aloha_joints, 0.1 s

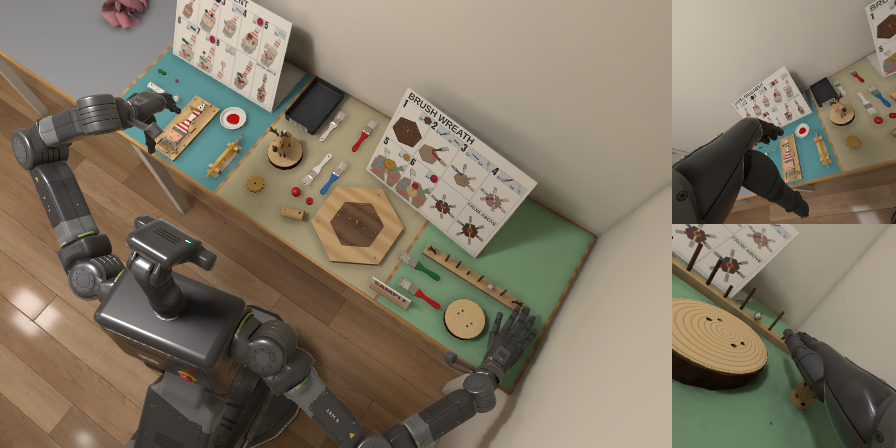R joints 138 123 -124 77 114 -29 -50, 338 -749 -17, 45 -14 -88, 85 -25 47, 30, tips 55 104 75, 27 143 97, 5 153 102, -18 145 97, -40 123 85. L joints 128 45 -59 107 -89 115 -120, 415 201 372, 0 0 -100, -100 0 0, 96, tips 15 12 123, 21 -106 124, 4 -106 125, -13 -107 122, -28 -104 102. Torso joints 179. Base. Camera -53 -425 1419, 35 14 -93, 37 -93 0
[2.227, 0.791, -1.029, 1.873, -1.555, 2.011, -2.088, 1.00, 0.015, 0.012, 0.123, 0.021, -0.106, 0.124, 0.004, -0.106, 0.125, -0.013, -0.107, 0.122, -0.028, -0.104, 0.102, 2.415, 2.151, -2.165, 1.350, 1.995, -0.513, -0.871, 0.31, 0.055, 0.104, 0.075, 0.027, 0.143, 0.097, 0.005, 0.153, 0.102, -0.018, 0.145, 0.097, -0.040, 0.123, 0.085, 0.179, 0.000, 0.000, 0.000]

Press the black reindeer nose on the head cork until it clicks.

[2.229, 0.787, -1.030, 1.871, -1.555, 2.012, -2.087, 1.00, 0.015, 0.012, 0.123, 0.021, -0.106, 0.124, 0.004, -0.106, 0.125, -0.013, -0.107, 0.122, -0.028, -0.104, 0.102, 2.454, 2.168, -2.194, 1.331, 2.009, -0.518, -0.912, 0.31, 0.055, 0.104, 0.075, 0.027, 0.143, 0.097, 0.005, 0.153, 0.102, -0.018, 0.144, 0.098, -0.040, 0.123, 0.085, 0.178, 0.000, 0.000, 0.000]
